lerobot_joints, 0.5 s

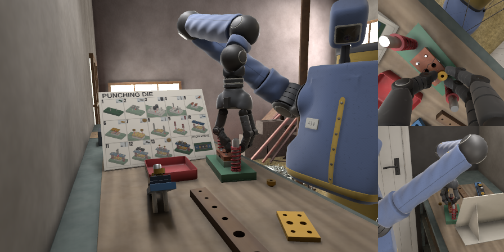R joints 131 24 -105 124 -69 32 75, 555 -4 93, 0 1 -100, -45 89 1, 14, tips 0 -19 177, 15 18 178, -15 18 178. Torso joints 457. Camera 1019 638 281, -43 -89 -15, -90 44 -3
{"j1.pos": 131.3, "j2.pos": 23.6, "j3.pos": -105.3, "j4.pos": 124.4, "j5.pos": -69.5, "j6.pos": 32.1, "j7.pos": 74.6, "grip.pos": 9, "thumb_x.pos": 0.0, "thumb_y.pos": -18.8, "thumb_z.pos": 176.8, "index_x.pos": 15.2, "index_y.pos": 18.4, "index_z.pos": 177.6, "middle_x.pos": -15.2, "middle_y.pos": 17.5, "middle_z.pos": 178.1, "t1.pos": 456.6}

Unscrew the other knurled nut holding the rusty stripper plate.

{"j1.pos": 133.4, "j2.pos": 22.8, "j3.pos": -108.0, "j4.pos": 124.3, "j5.pos": -66.5, "j6.pos": 32.5, "j7.pos": 23.7, "grip.pos": 0, "thumb_x.pos": 0.0, "thumb_y.pos": 5.0, "thumb_z.pos": 165.2, "index_x.pos": 15.2, "index_y.pos": -1.4, "index_z.pos": 170.1, "middle_x.pos": -15.2, "middle_y.pos": -0.7, "middle_z.pos": 169.9, "t1.pos": 456.9}
